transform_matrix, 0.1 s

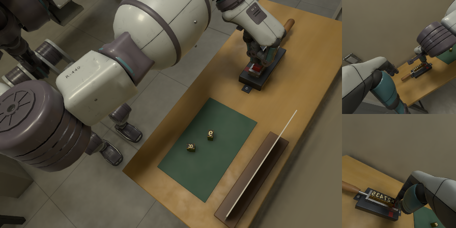R 706 359 86, 5 1 -100, 99 -12 5, 0, tips 21 49 153, 26 65 155, 9 54 86. L 538 527 253, 0 0 -100, -100 0 0, 119, tips 21 14 152, 30 -128 154, 6 -130 154. Camera 851 -45 582, -41 26 -87, 76 62 -18
right matrix: 0.114 0.992 0.051 0.706 0.993 -0.115 0.011 0.359 0.017 0.049 -0.999 0.086; gripper: 0.000; thumb: 0.021 0.049 0.153; index: 0.026 0.065 0.155; middle: 0.009 0.054 0.086
left matrix: 0.000 -1.000 0.000 0.538 -1.000 0.000 0.000 0.527 0.000 0.000 -1.000 0.253; gripper: 0.119; thumb: 0.021 0.014 0.152; index: 0.030 -0.128 0.154; middle: 0.006 -0.130 0.154

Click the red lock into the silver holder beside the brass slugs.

right matrix: 0.106 0.994 0.019 0.703 0.994 -0.106 0.010 0.356 0.012 0.018 -1.000 0.087; thumb: 0.021 0.052 0.152; index: 0.026 0.062 0.154; middle: 0.009 0.055 0.085
left matrix: 0.000 -1.000 0.000 0.538 -1.000 0.000 -0.001 0.527 0.001 0.000 -1.000 0.253; index: 0.030 -0.129 0.154
